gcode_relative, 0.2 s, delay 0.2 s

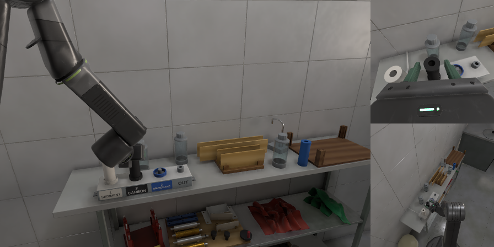R 432 -317 138, 83 -16 -53, -19 -98 0, 62. Base. Camera -281 -372 500, 92 -17 -34, -20 -98 -3

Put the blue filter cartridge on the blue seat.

G91 G1 X-4.8 Y0.4 Z35.6
